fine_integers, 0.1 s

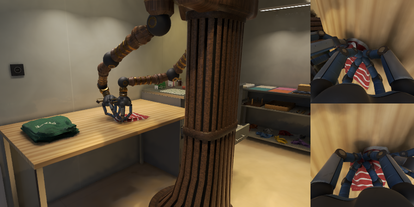R 572 130 831, 6 1 -100, 73 -68 4, 8, tips 0 -15 173, 14 -1 172, 0 12 171, -12 -3 171. L 664 130 835, -57 -3 -82, 51 77 -38, 6, tips 0 14 173, 11 1 171, -2 -11 171, -10 0 171. Base. Camera -743 1118 1319, 68 -70 -22, -71 -70 0
57180,12987,83093,28624,12550,865,799,0,-1549,17320,1384,-138,17229,43,1210,17128,-1207,-267,17089,66433,13002,83455,-8512,-24189,3124,592,0,1439,17331,1122,105,17123,-180,-1113,17148,-974,23,17084,0,0,0

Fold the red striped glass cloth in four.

57194,12882,84115,28493,12494,1370,0,0,298,16080,-1614,-38,15022,19,-1476,15074,1563,-43,15074,66433,12994,84097,-9224,-23875,3273,0,0,-476,15997,-1569,2,15088,22,1666,14996,1527,47,15071,-5,2,0
